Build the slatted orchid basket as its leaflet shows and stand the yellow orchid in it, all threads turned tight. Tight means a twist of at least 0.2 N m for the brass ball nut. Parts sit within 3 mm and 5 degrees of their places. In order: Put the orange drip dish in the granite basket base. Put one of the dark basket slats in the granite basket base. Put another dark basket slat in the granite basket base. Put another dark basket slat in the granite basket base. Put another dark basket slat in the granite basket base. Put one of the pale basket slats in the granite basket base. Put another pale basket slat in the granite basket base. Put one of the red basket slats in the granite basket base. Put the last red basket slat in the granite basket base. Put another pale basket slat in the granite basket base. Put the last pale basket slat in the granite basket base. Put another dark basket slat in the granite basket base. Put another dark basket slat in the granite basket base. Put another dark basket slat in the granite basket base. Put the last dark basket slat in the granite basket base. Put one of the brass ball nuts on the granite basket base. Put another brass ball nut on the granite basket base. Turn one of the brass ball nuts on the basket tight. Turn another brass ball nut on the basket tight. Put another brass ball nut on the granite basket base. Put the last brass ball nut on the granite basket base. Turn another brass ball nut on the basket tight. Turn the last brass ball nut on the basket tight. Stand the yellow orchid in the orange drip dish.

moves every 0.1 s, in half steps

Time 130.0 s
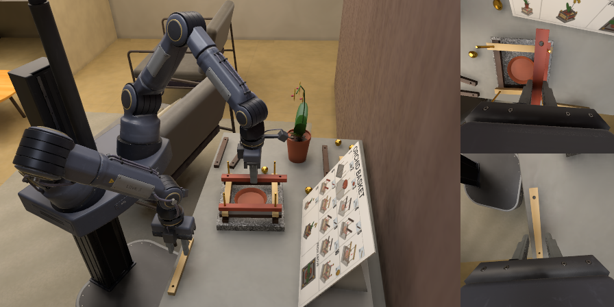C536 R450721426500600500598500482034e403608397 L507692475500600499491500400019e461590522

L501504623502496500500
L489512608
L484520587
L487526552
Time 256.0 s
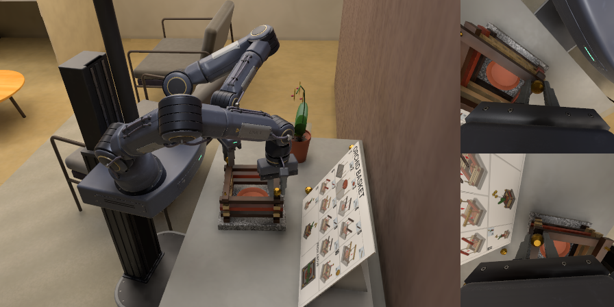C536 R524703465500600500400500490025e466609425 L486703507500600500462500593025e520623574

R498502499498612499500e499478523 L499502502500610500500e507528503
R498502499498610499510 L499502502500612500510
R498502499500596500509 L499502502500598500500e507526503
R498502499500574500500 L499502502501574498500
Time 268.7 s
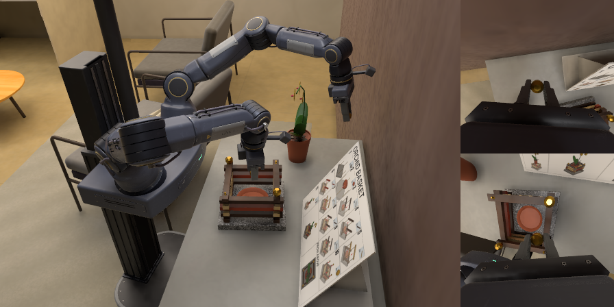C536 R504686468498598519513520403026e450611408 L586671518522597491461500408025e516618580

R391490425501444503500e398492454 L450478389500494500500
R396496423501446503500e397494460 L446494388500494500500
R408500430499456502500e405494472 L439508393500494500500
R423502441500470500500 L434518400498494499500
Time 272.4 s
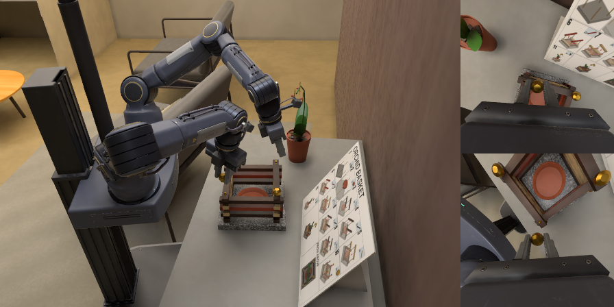C536 R483685465484598512579520442026e448608397 L529686498525597503515500401025e478614564

B489488542
B493492527
B497496512
hold
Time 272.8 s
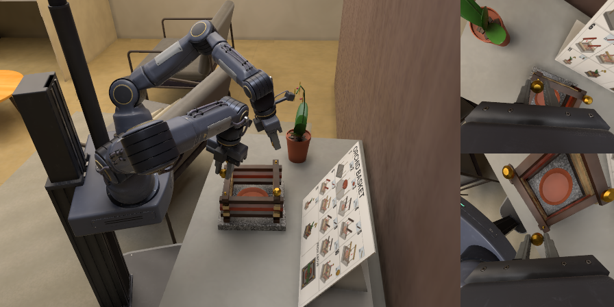C536 R483685469483598510584520449026e455608398 L526686506524597506524500403025e470614567

hold
hold
hold
R496516498 L499514498
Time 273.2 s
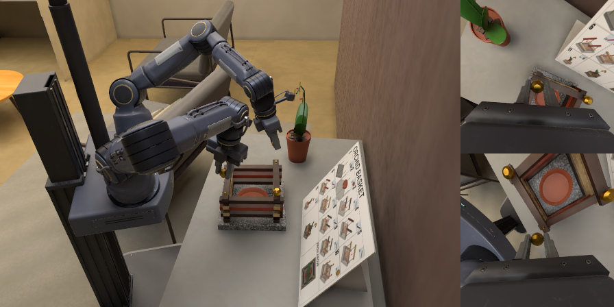C536 R483685469483598510584520449026e455608398 L526686506524597506524500403025e470614567

R498530497 L500528497
R499536496 L499534496
R498532497 L498530497
R496522498 L496520498
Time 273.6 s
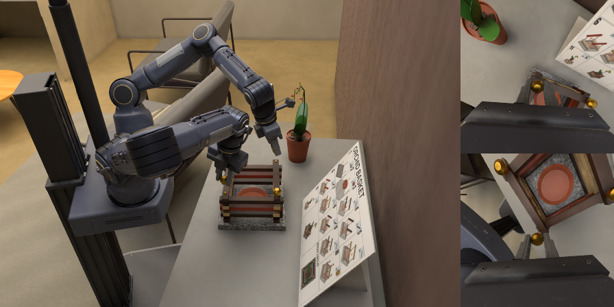C536 R483691468483598510584520449026e457610397 L527692505524597506524500403025e471617565

L498506501
hold
hold
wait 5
R497508500 L498508501501500502500
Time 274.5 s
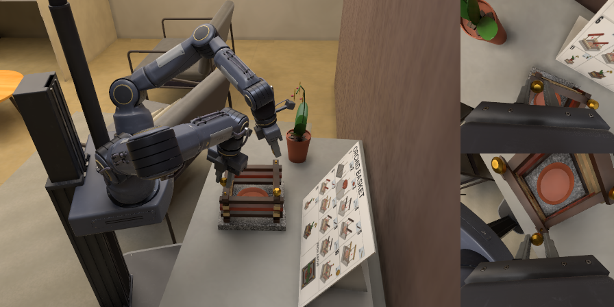C536 R483692467483598510584520449026e457611397 L527693505524597506524500403025e472617565

R499516498500502500500 L498516501
R499526498 L498526501
R498530501 L498530501
R498528501e512518496 L497528502
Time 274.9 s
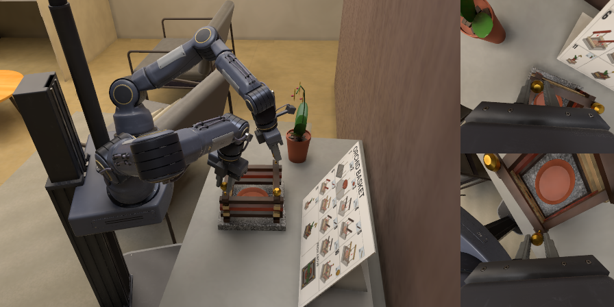C536 R483697467483598510583520448026e458613397 L527698505524597506524501403025e473619564

R498522501 L497522502
R497518500 L497518502
R497512502 L497512502
R497508500 L498508501
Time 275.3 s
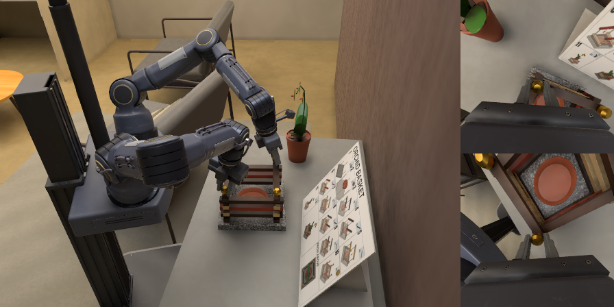C536 R483701467483598511583520448026e460615396 L527701505524597506523500403025e473621564

hold
hold
R498504501500530500500 L498504501499518498500e501508517
R498504501500562500500 L498502501499538498500
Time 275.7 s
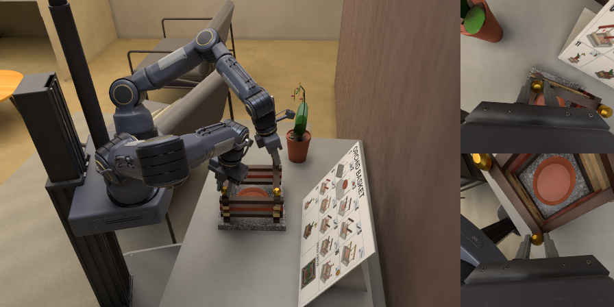C536 R483701467484598512579520442026e459615396 L527701505524597505519500402025e474621565

R498504504500586500500e465460504 L497502500498552501500
R500504503500602500500 L497502500498562501500
R500504503500608500500e462444522 L497502500500564500500
R500504503498606501500 L497502500499562498500
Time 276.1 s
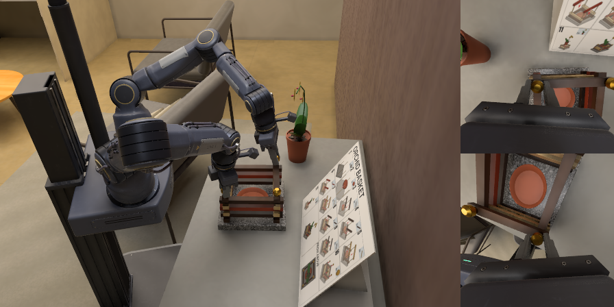C536 R483701468496598520524520405026e451604398 L527701504524597494477500403025e474624572

R500504503500606500500 L497502500499564498500e502524532
R500504503500606500500 L496502498500564500500
R500504503500604500500e484452551 L496502498500562500500
R500504503501602502500 L496502498500560500500
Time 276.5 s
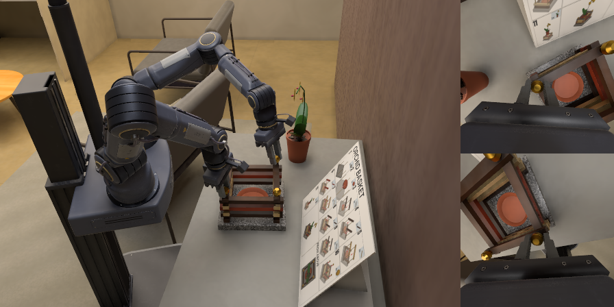C536 R484701468511598517451520415026e446592409 L527702504519597484435500424025e474629578

R501504502501602502500 L496502498500560500500
R501504502500602500510e505478542 L496502498500560500510e506530511
R501504502502592499508 L496502498500556500509
R500504500502578499500 L496502498500546500500
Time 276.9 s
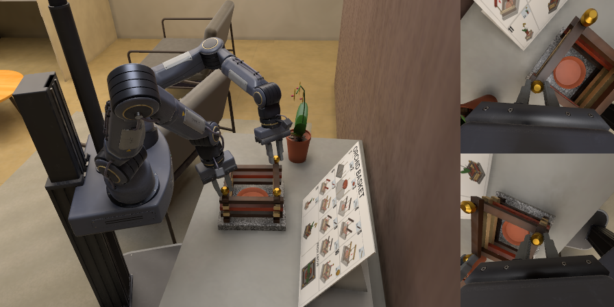C536 R484701468519598506407520469026e447587417 L527702504510597477409500457025e475635580

R498504501502528499500 L497502500500504500500
R497504502500472500500 L498502501500456500500
R496502501500430500500e487508474 L498500501500420500500e493464491
R497502502500408500500 L498500501500400500500
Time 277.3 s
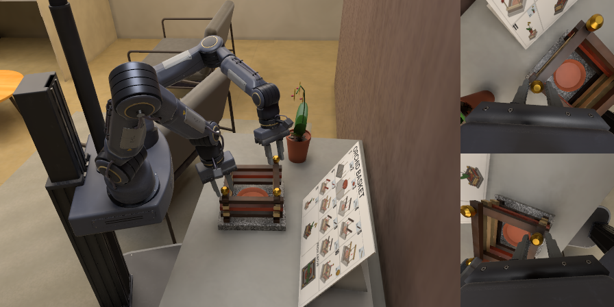C536 R484701468518598508410520460034e447588417 L526702504515597480422499438034e474631579

R498502501498400501500 L500502503502392503500e498458461
R497504500495400504500 L501502504503392508500
R497504500494400505500e519540457 L498502504503390510500e504478443
R497504502492402503500 L498500504501390512500
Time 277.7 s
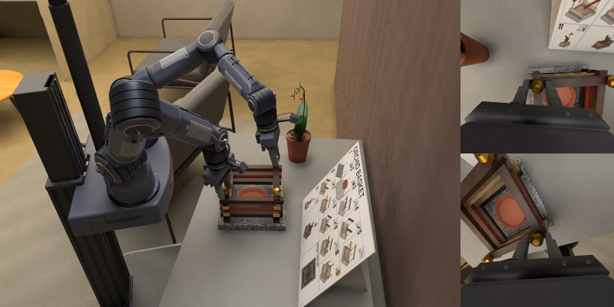C536 R484702468507599515460516410034e449594408 L527702504520598498490500400034e474624569

R496502501491400502500e529542472 L495500504499390511500
R497502500490398500500 L495500504496390511500
R498504501490400497500e532536485 L494502502495392509500e505504471
R498504501491402495500 L496502501493392508500
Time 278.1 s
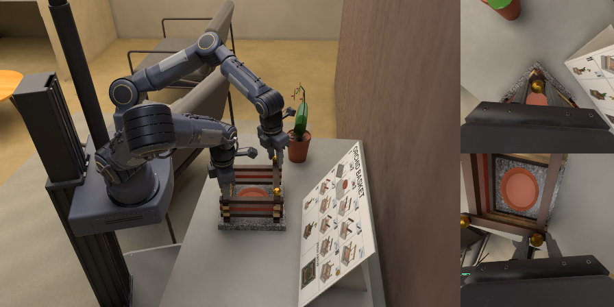C536 R484702467497600509531510405034e455602403 L526702505509599507565500424034e475623561

R498502501491398495500e527530492 L496502501491388507500
R497502500492400493500 L496500501488390504500
R498504501494400492500 L497500500488392501500e497494502
R498502501495400491466 L497500500490392500466
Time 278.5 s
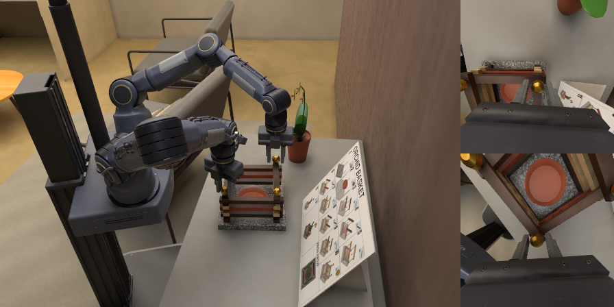C536 R484702467498600502588502452034e460608402 L526702504500600503600500496034e475623559

R498502501498412494500e510522490 L498502501494402499500
R498502501499426498500 L498500501496418498500
R498502501500476500500 L498502501499472498500e500498503
R498500501499534498500 L496502501500536500500
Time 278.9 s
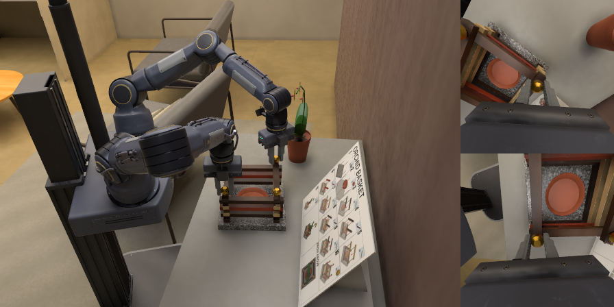C536 R484702467499600500600501497025e462611400 L526702504500600500589500546025e474621559

R500500503499574498500e493478513 L496502501500580500500
R500500503500592500500 L496502501500602500500
R500500503500598500500 L496502501500610500500
R500500503499602498500e490470520 L496502501500612500500e507520512
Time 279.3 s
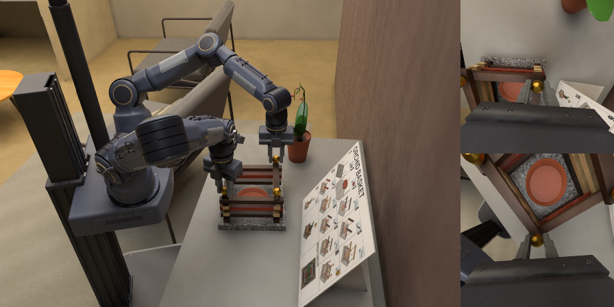C536 R484702467499600500580500440025e460606403 L526702504500600500598500480025e475623561

R500500503499600498500 L496502501500610500500
R500500503499602498500 L496502501500612500500
R500500503499604498500e490472520 L496500501500614500500e506518511
R500500503502602499500 L496500501498614501500
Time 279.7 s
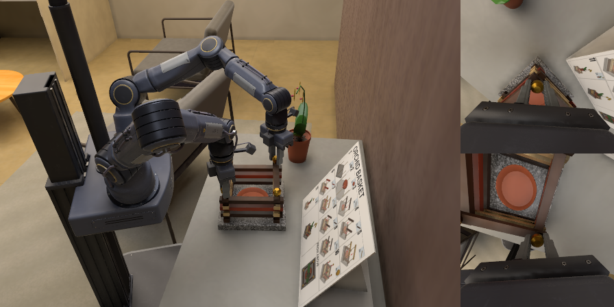C536 R484702467499600500518500402025e458601408 L526702504500600500554500416025e476627563

R498500501500600497500 L496500501498610501500
R498500501499600498500e492476522 L496500501500610500500e505516506
R498500501500600500500 L496500501500610500500
R498500501500602500500 L496500501500614500500
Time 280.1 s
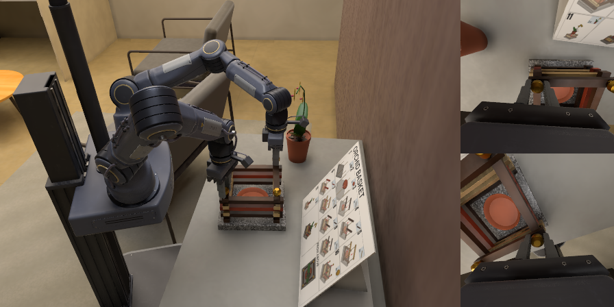C536 R484702467500600500447500415025e457596412 L526702505500600500476500403025e477631565

R498500501500598500500e492482519 L496500501500610500500e505516506
R498500501500598500510 L496500501500610500510
R498500501500590500509 L496500501500600500509
R498500501500574500500e494488512 L496500501500584500500
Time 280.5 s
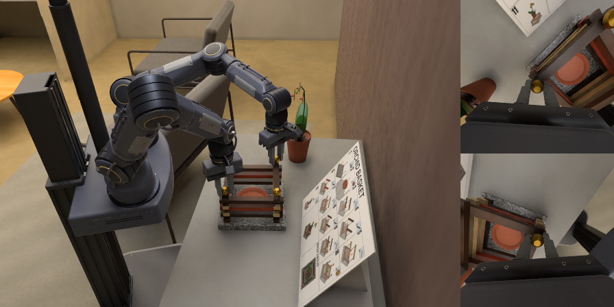C536 R484702467500600500407500463025e455592416 L526702505500600500419500441025e478633566

R498500501500526500500 L497500502500528500500
R500500500499468498500 L498502501500466500500e500502500
R498502501499426498500 L498502501500422500500
R496502501500408500500 L498502501500400500500
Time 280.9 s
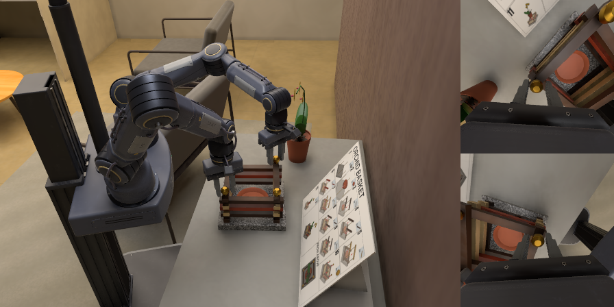C536 R484702467500600500409500459034e455593416 L526702504500600500421500438034e478634566

R497502500500402500500e506520478 L498500501500390500500e496484495
R498502501500400500500 L498500501500388500500
R498502501500400500500 L498500501500390500500
R497502502500398500500e507522479 L498500501500390500500e496486495
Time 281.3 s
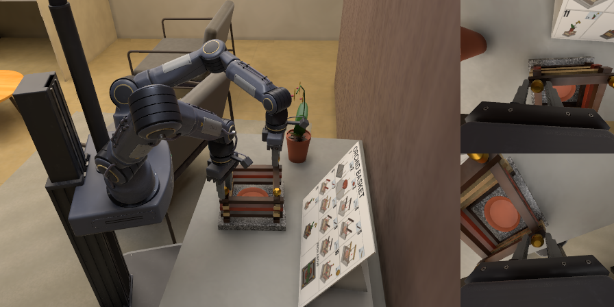C536 R484702467500600501451500413034e457597411 L526702505500600500480500402034e477630564

R497502500499400498500 L496500501500390500500
R498502501499402498500e508524478 L497502502500392500500
R497500502500400500500 L498500501500390500500
R498502501498398501500 L498502501500388500500e495486491
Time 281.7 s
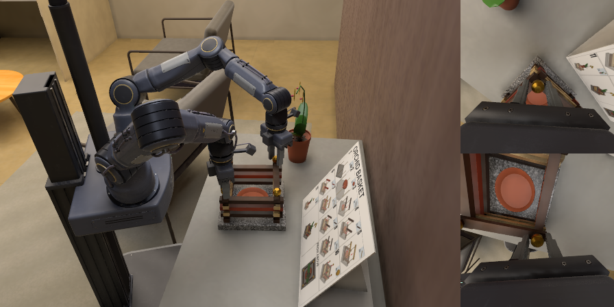C536 R484702467500600501531500405034e459602406 L526702505499600500565500424034e476627563

R498502501499400498500 L498500501500390500500
R498502501500402500500e508526481 L497500502500392500500e494484492
R496500501500400500500 L497500500500390500500
R498502501500400500466e508530481 L497502500500392500466e494484489
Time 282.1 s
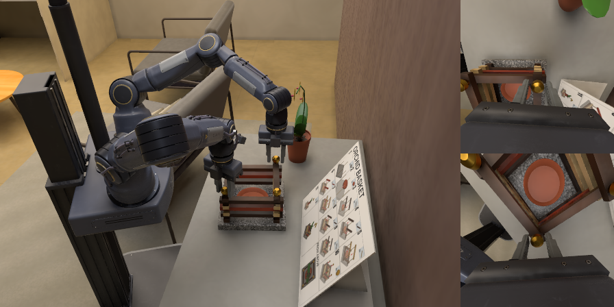C536 R484702467500600500587500451034e460607402 L526702504499600500600501495034e475623560

R498502501499410498500 L498500501502402499500
R498502501499424498500 L497500502502416499500
R497502502500452500500e504514492 L497500502500446500500
R498500501500482500500 L496500501500480500500
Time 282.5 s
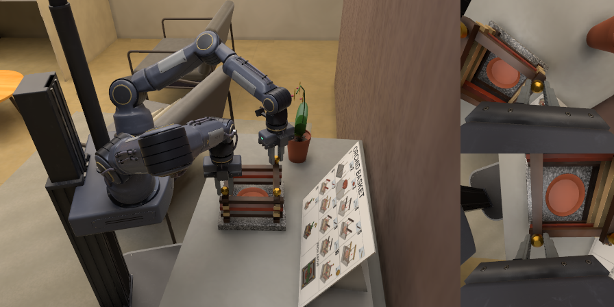C536 R484702467500600500600500503025e461612400 L526702504500600500586500552025e474621558

L496500501500496500500
hold
hold
hold
R498500501499528498500 L494500502500532500500e503508510
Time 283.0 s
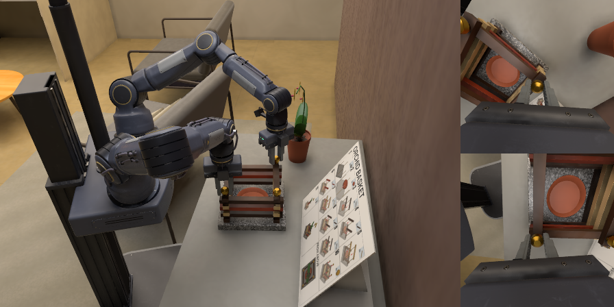C536 R484702467500600500600500505025e461612400 L526702504500600500584500554024e474620558

R498500501499560498500 L494500502499566498500
R500500503499584498500e494474515 L494500502500592500500
R500500503499594498500 L494500502500604500500
R498500501499600498500 L494500502500612500500
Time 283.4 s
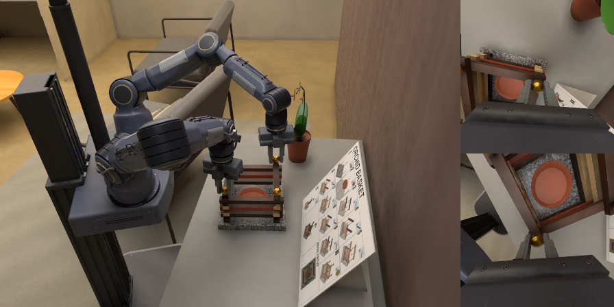C536 R484702467500600500587500451025e460608403 L526702504500600500600500496024e475623561

R498500501500598497500e491472517 L494500502500610500500e507520512
R498500501500602497500 L494500502500612500500
R498500501500600500500 L494500502500612500500
R498500501500602500500e490476520 L494500502500614500500e505518509
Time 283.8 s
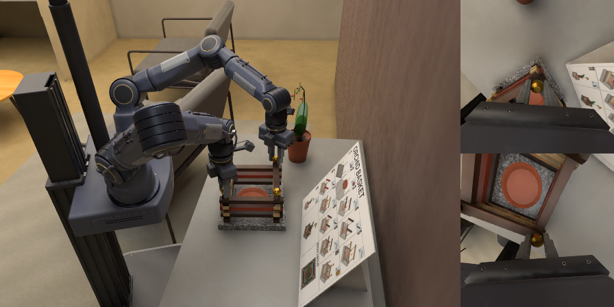C536 R484702467500600500532500405025e459602407 L526702504500600500567499426024e476626563

R498500501500600500500 L494500502500612500500
R498500501500598500500 L494500502500612500500
R498500501499600498500e492478522 L494500502500612500500e506518508
R498500501499600498500 L494500502501612502500
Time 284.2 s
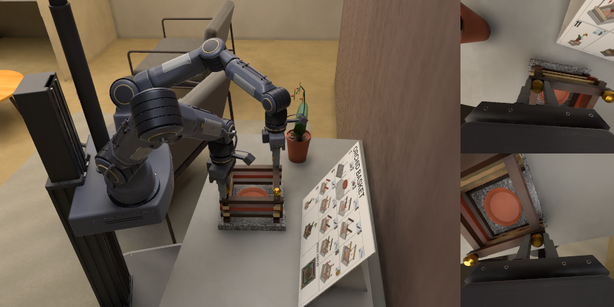C536 R484702467500600500460500408025e457597411 L526702504501600500492500400024e477630565

R498500501502600499500 L494500502501612502500
R498500501502600499500e492480519 L494500502500614500500e505516506
R498500501500598500510 L494500502500610500510
R498500501499586498500 L494500502500598500500
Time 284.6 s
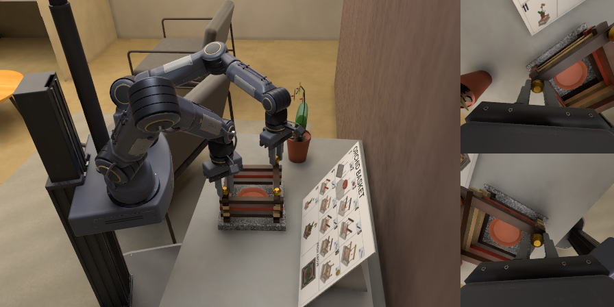C536 R484702467500600500409500458025e456593415 L526702505500600499423500436024e478633566

R498500501499568498500 L494500502500576500500e502512503
R498500501500514500500 L494500502501518502500
R498500501500458500500e500510487 L497500502500456500500
R498502501500422500500 L498500501500416500500
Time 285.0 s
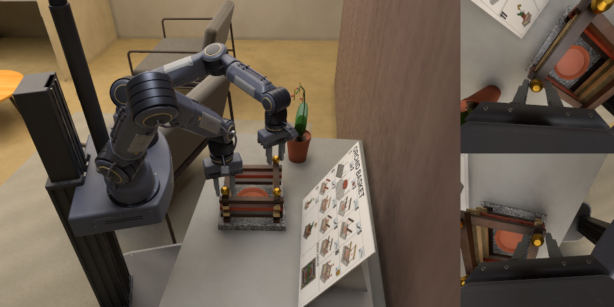C536 R484702467500600500404500471035e455593416 L526702505500600499414500449034e478634566

R498504501500406500500 L498502501500398500500e498488494
R497502502500400500500 L499500498500390500500
R498502501499400498500e506518478 L498500501500388500500
R498502501499400498500 L498500501500390500500
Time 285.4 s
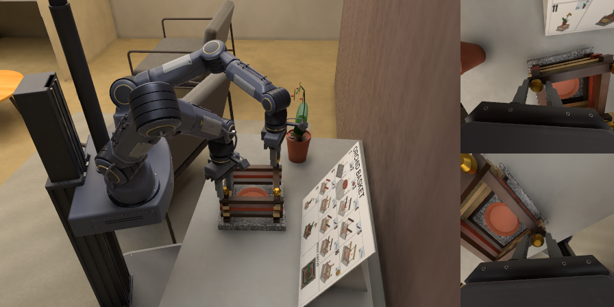C536 R484702467500600500446500416035e457596412 L526702505500600500474500404034e477631565

R498502501500398500500 L498502501500390500500e496488495
R497500502500400500500 L498500501500392500500
R497502502500400500500e507524477 L497500502500390500500
R497502502500400500500 L497500502500388500500
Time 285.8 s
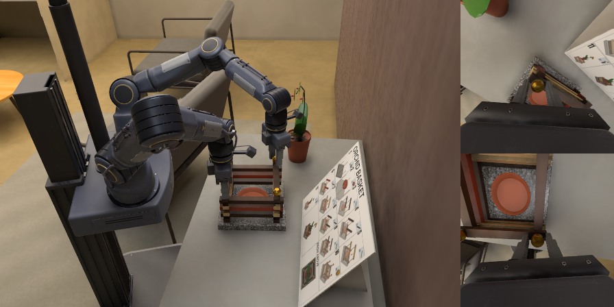C536 R484702467501600500517500401035e458601408 L526702505500600500551500414034e476628563

R497502500498400501500e508526478 L498502501500388500500e495484494
R498500501499400498500 L498500501499390498500
R498502501499400498500e506526482 L497500502499392498500
R497502500499400498500 L497500502500390500500
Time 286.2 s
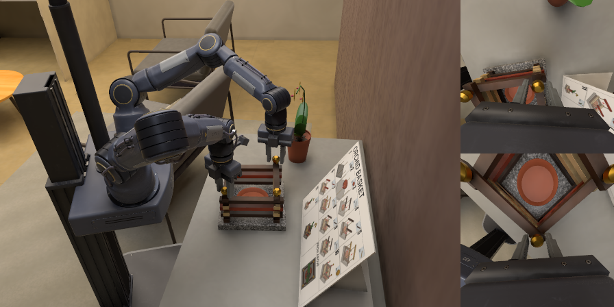C536 R484702467501600500579500439035e460606403 L526702505500600500598500479034e475624561

R498502501500402500465e508528481 L497502500500392500466e494488487
R497502502498410501500 L498500501500402500500
R498502501497432500500 L497500502500426500500
R498500501499488498500e500504497 L497500502500486500500
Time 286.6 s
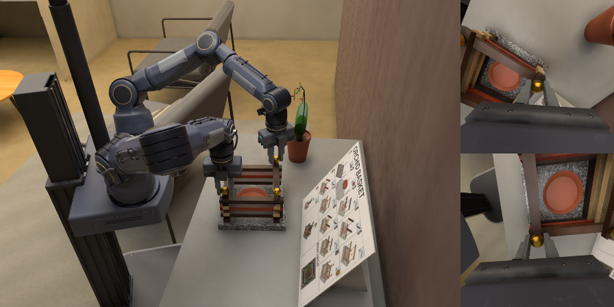C536 R484703467500600500600500497026e462611400 L526702505500600500589500546025e474621559

R498500501502542499500 L494500499500546500500
R498500501502578499500 L494500499500586500500e506516513
R498500501499594498500 L494500499500604500500
R498500501500600500500e492470522 L493500501500610500500
